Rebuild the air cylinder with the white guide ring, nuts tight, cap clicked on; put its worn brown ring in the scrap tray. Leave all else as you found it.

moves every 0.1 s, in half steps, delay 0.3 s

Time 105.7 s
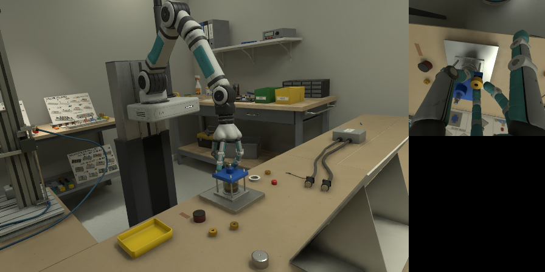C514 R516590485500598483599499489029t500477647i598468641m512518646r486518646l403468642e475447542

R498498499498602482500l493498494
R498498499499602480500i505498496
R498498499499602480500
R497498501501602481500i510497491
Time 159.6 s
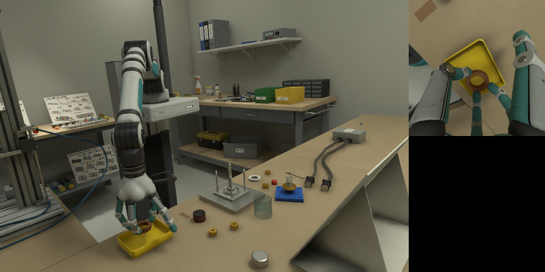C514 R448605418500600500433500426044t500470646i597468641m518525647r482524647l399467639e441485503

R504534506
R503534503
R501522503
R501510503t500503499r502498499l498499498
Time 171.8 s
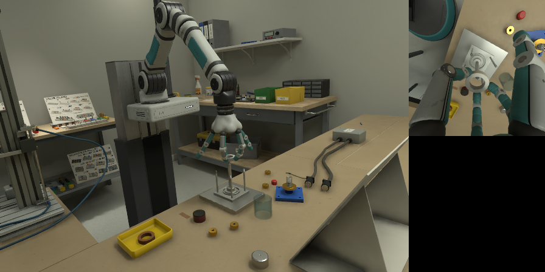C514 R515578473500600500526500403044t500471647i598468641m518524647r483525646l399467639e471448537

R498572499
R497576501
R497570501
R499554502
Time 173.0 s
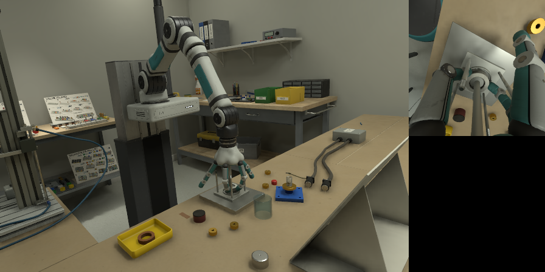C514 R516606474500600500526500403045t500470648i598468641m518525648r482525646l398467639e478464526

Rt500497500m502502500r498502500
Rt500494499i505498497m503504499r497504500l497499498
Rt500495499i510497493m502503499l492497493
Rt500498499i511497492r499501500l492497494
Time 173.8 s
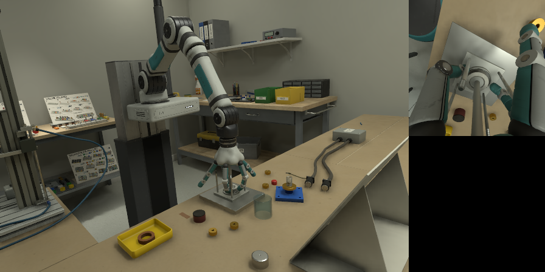C514 R516606474500600500526500403056t500464647i606466635m522529647r479529646l395466636e478464526

Ri501500499
R497496501i502499498l496499496
R497478501l498499498
R497458501
R497436501i501500499
R497422501l496499496
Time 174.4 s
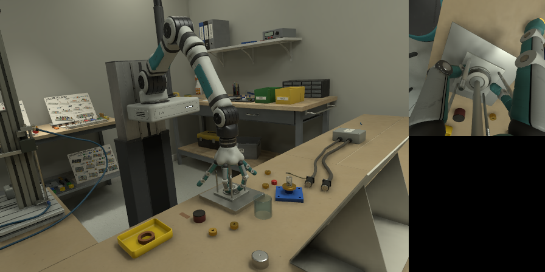C514 R516606474500600500526500403056t500464646i611464631m522529647r479529646l392465633e478464527

R500416500
R502420501t500499500r499501500
R524436498502494501500
R551454495502488501500
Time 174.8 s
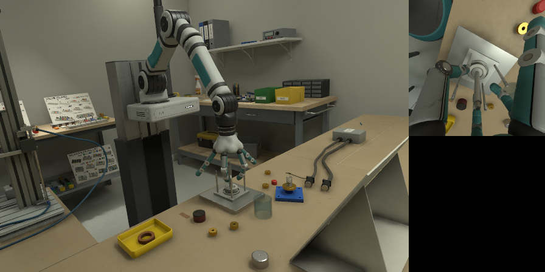C514 R515594474500600499526499403056t500464646i613463629m522529647r479529646l392465633e475456531

R582474492500484500500
R604488490500480500500
R613500489500476500500
R613512489500474500500
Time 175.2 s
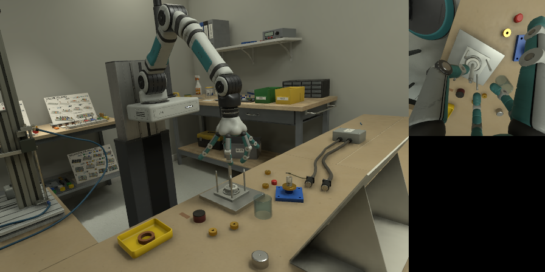C514 R519581473500600500529500404057t500463646i613464629m522529647r479529646l391465633e474451536

R610526490501476498500
R604536490499478497500
R584546491499482497500
R562552493499486497500
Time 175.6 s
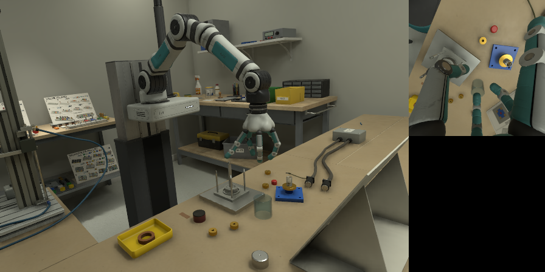C514 R545580471499600500546501411057t500463646i613464629m522529647r478530646l391465633e486463534

R536546496499492497500
R515534499
R503518499
hold
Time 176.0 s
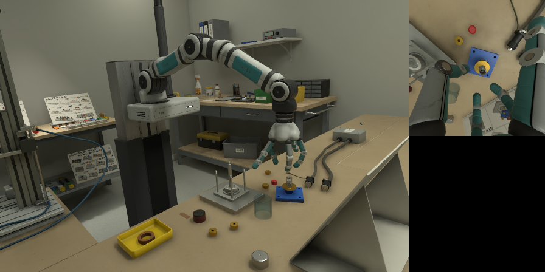C514 R564590469499600500558501419057t500463646i613464629m522529647r478530646l391465633e497482531

R496498499500500500500
R496498500
hold
hold
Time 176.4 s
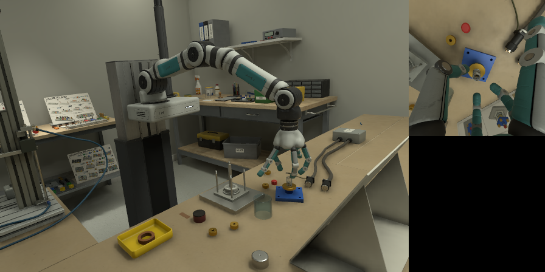C514 R567595469500600500559500419057t500463646i613464629m522529647r478530646l391465633e498487530

hold
hold
R498514499
R498532499
R496544500
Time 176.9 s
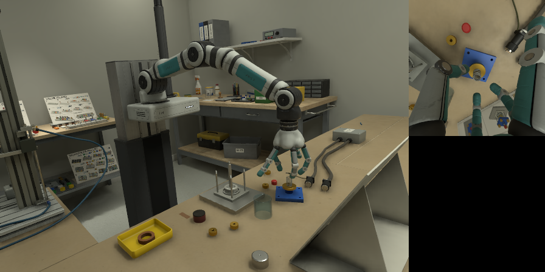C514 R567595469500600500559500419057t500463646i613464629m522529647r478530646l391465633e498487530

R496546500
R498540499
R497530501
R497514501
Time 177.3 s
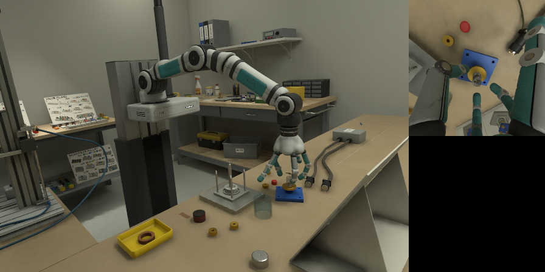C514 R567601469500600500559501419057t500463646i613464629m522529647r478530646l391465633e499492530

hold
hold
Rt500501500m499499500r501499500
Rt500505500m497496500r503496500
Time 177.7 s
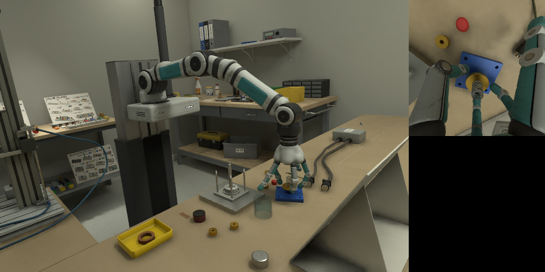C514 R567608469500600500559500419057t500463646i613464629m522529647r478530646l391465633e500497529

hold
Rt500505500m497496500r503496500
Rt500505500m497496500r503496500
Rt500504500m497496500r503496500
Rt500505500m499500500r500501500
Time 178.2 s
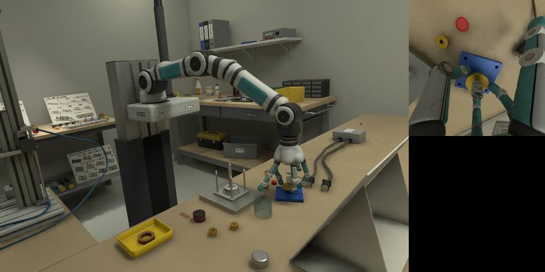C514 R567608469500600500559500419049t500468646i613464629m519526647r481526646l391465633e500497529

Rt500503499i499500501m498497499r502498499
Rt500507497i496501503m495494497r505494497l498499498
Rt500511494i494502505m492489494r508489495l502500501
Rt500512494i494502505l504501504
Ri494502505m492489495r508490495l505502504
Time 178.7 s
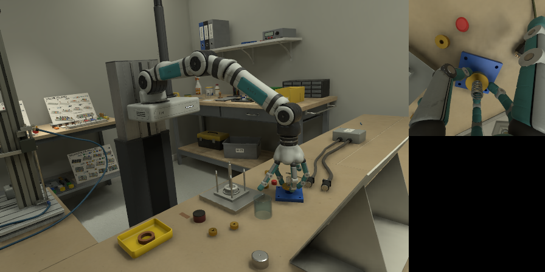C514 R567608469500600500559500419044t500471647i613463629m518525647r482525647l391465633e500497529

Rt500512495i494502505m492490495l504501503
Ri494502504l504501503
Ri494502504m491490495l504501503
Ri494502504l502501501
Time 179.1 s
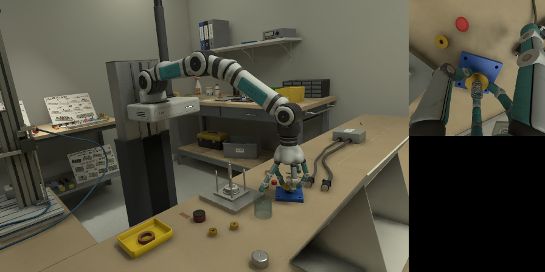C514 R567608469500600500559500419042t500472646i605466636m518523646r482524646l397467638e500497529

Ri493502504
Ri493502504
R496496499
Ri495502503
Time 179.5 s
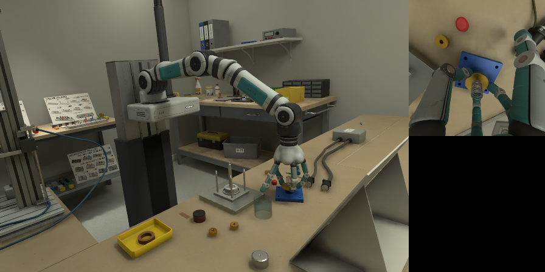C514 R567608469500600500559500419042t500472646i598468641m517523647r482524646l402468641e500497529

hold
hold
R497490501
R497480501
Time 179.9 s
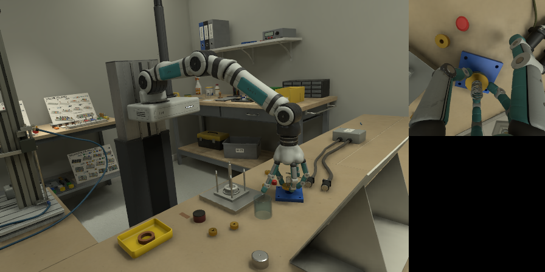C514 R567608468500600500559500419042t500472646i592470644m517523647r482524646l405469643e500497529

R497470501
R491460501
R473442503500504500500
R451426505500510500500
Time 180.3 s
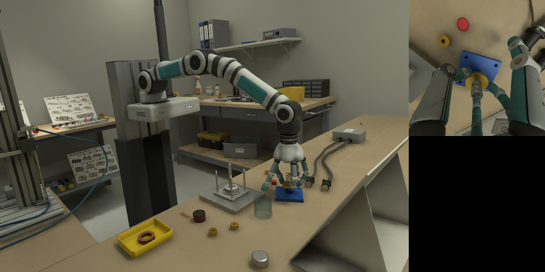C514 R567606468500600500559500419042t500472646i590471645m517523647r482524646l405469643e499495529

R427422507500514500500
R411428510500518500500
R400436510502520501500
R396446510502522501500
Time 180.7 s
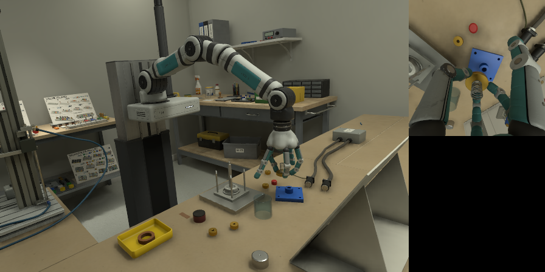C514 R561595469500600500556500417042t500472646i590471645m517523647r482524646l405469643e496482530

R391454511502522501500
R389462512502522501500
R400476510499520502500
R416490509499518502500
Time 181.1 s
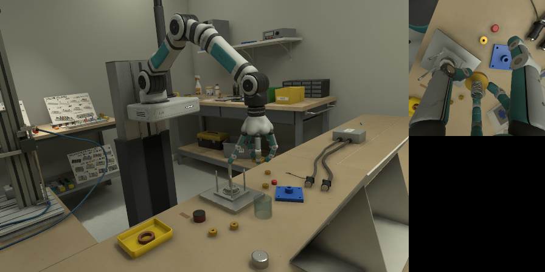C514 R538580471501600500541500409042t500472646i590471645m517523647r482524646l405469643e484461534

R442506506502512501500m491491495r509491495
R464514504502506501500
R484512503
hold
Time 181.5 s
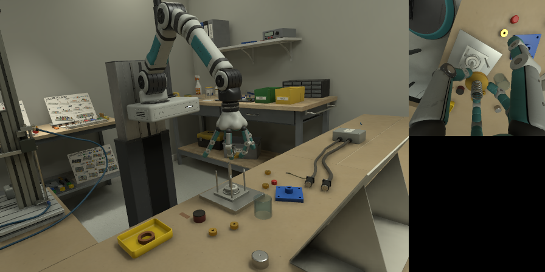C514 R518576473501600500528499404042t500472646i590471645m517523647r482524646l405469643e472449537

hold
hold
hold
R498510499
R498522499
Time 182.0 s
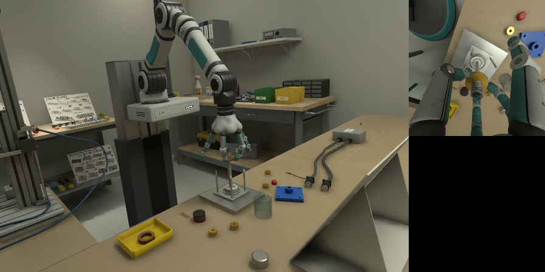C514 R515578473500600500527500404042t500472646i590471645m517523647r482524646l405469643e471449536

R499526502500502500500
R499528502
R497540501
R498550499
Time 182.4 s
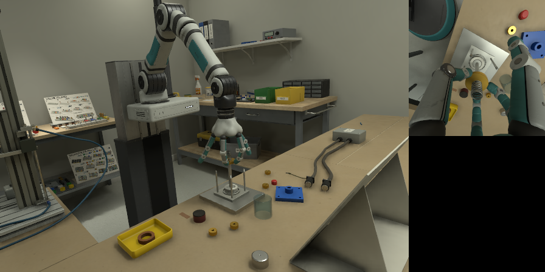C514 R515582473500600500527500404042t500472646i590471645m517523647r482524646l405469643e471450535

R498554499
R498554499
R498548499
R498540499
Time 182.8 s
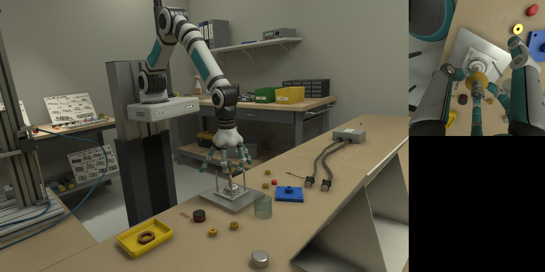C514 R516592473500600500526501403042t500472646i590471645m517523647r482524646l405469643e474455532

R498534499
R498526499
R498514499
hold
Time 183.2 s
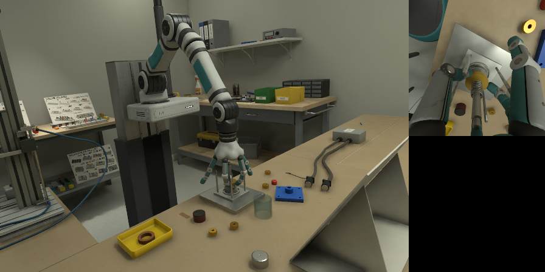C514 R516602473500600500526500403042t500472646i590471645m517523647r482524646l405469643e477461528

hold
Rt500509496m494493496r507493496l496499498
Rt500503499m498498499r502498499l499500499
Rt500499500m500501500r500501500l501500500
hold
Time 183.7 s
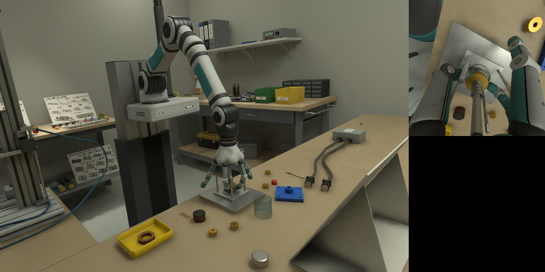C514 R516605473500600500526500403042t500472646i590471645m517523647r482524646l405469643e478464526

Rt500499500m500501500r500501500l503501502
Rm500501500r499501500l501500501
Rt500497500i504499498m502503500r498502500l499500500
Rt500495500m503504500r497503500l497499498
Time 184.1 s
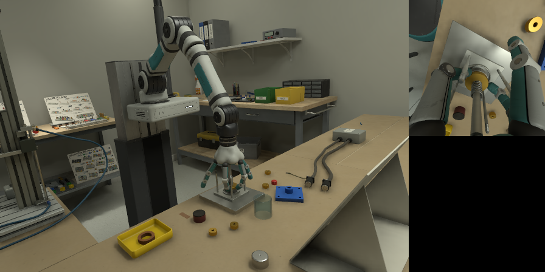C514 R516605473500600500526500403045t500470646i590471645m518525647r482525647l406469643e478464526

Rt500496500i505498497r499502500l495498497
Ri512496493l490497493
Ri513496492r500501500l491497494
R499496502i511496492l489496491
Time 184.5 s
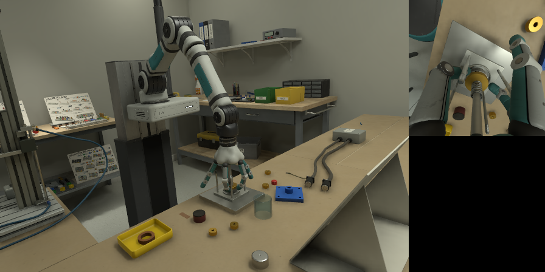C514 R516605473500600500526500403052t500466647i593470644m520528647r479527647l405469643e478464526

Ri506498495l494498495
R497496501i504498497l494498494
R498492499i505498496l494498495
R498476499
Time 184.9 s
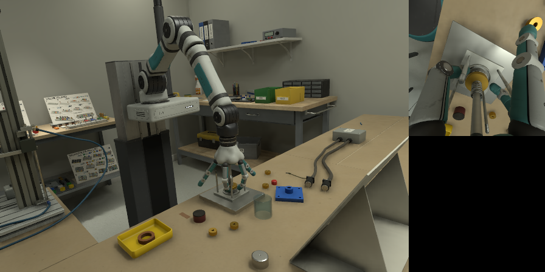C514 R516605473500600500526500403054t500465647i605466636m521529647r479528647l395466636e478464526

R497456501i505499495l497499497
R497432501
R499418502l499500499
R500414500
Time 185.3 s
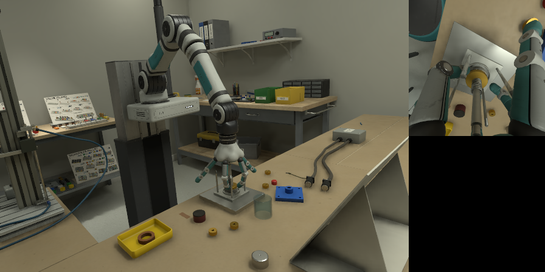C514 R516602473500600500526500403054t500465647i609464633m521529647r479528647l388463630e477462527

R503416492500498500500t500498500m501501500r499501500l498499498
R517428472500496500500t500495500i504498496m503504500r497504500l496499496
R535448447500492500500t500494500r497504500l497499497
R549482424502488501500t500496500
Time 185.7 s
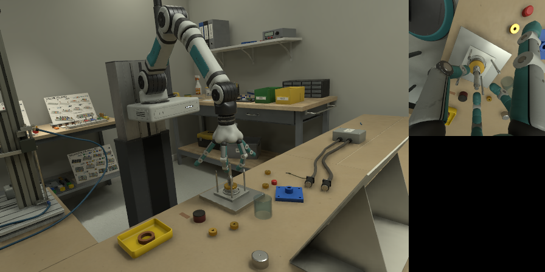C514 R516584473500600500526500404055t500465647i609465633m521529647r479529647l390464632e473453533

R559510411500488500500r499502500l497499497
R559536411500488500500i504499496
R553550419498488499500
R541562434498490499500
